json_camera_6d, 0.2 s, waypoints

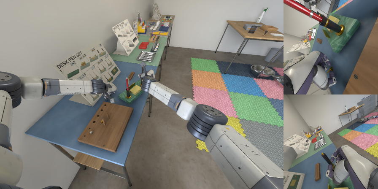R 3 -145 805, -56 -17 81, 78 -43 45, 2, tips 17 34 107, 18 57 108, 6 44 64, -10 42 57, -22 42 52. L -223 6 810, -33 48 81, -60 55 -57, 9, tips 17 -29 107, 18 -64 107, 6 -43 74, -10 -40 66, -21 -39 59. Head 12 44. Camera 1348, 0 -72 -69
{"right": {"position": [0.003, -0.145, 0.805], "rotation": [-0.273, -0.887, -0.373, 0.780, -0.430, 0.454], "gripper": 0.002, "thumb": [0.017, 0.034, 0.107], "index": [0.018, 0.057, 0.108], "middle": [0.006, 0.044, 0.064], "ring": [-0.010, 0.042, 0.057], "little": [-0.022, 0.042, 0.052]}, "left": {"position": [-0.223, 0.006, 0.810], "rotation": [0.725, 0.682, -0.101, -0.602, 0.555, -0.574], "gripper": 0.009, "thumb": [0.017, -0.029, 0.107], "index": [0.018, -0.064, 0.107], "middle": [0.006, -0.043, 0.074], "ring": [-0.010, -0.040, 0.066], "little": [-0.021, -0.039, 0.059]}, "head": [0.206, 0.763]}

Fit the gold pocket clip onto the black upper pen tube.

{"right": {"position": [0.003, -0.145, 0.805], "rotation": [-0.273, -0.887, -0.372, 0.780, -0.430, 0.454], "gripper": 0.000, "thumb": [0.017, 0.036, 0.105], "index": [0.019, 0.052, 0.105], "middle": [0.006, 0.044, 0.065], "ring": [-0.010, 0.042, 0.058], "little": [-0.021, 0.042, 0.052]}, "left": {"position": [-0.224, 0.007, 0.812], "rotation": [0.725, 0.681, -0.101, -0.602, 0.556, -0.573], "gripper": 0.009, "thumb": [0.018, -0.030, 0.107], "index": [0.018, -0.064, 0.107], "middle": [0.006, -0.043, 0.075], "ring": [-0.010, -0.040, 0.066], "little": [-0.021, -0.039, 0.059]}, "head": [0.205, 0.763]}
